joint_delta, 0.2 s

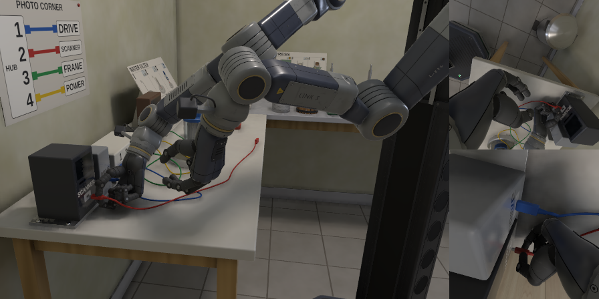R joints -9 61 116 49 -27 -54 72, 654 -282 45, 90 40 -18, -17 -5 -98, 0, tips 18 35 107, 19 54 109, 7 45 63, -10 43 56, -22 42 51. L joints -49 40 43 72 -2 -85 120, 556 -92 172, 35 -85 -39, 11 -38 92, 23, tips 15 -28 124, 24 -66 126, 6 -66 125, -10 -40 66, -22 -39 60. Torso joints 667. Base. Camera 797 488 433, -50 -80 -33, -85 52 2

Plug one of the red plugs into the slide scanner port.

R503498499496506501490501t501508496i502492495r500500500l500500501 L500500500500500500500501t500500500i500500500m501500500r500500500l500500500 B500500500
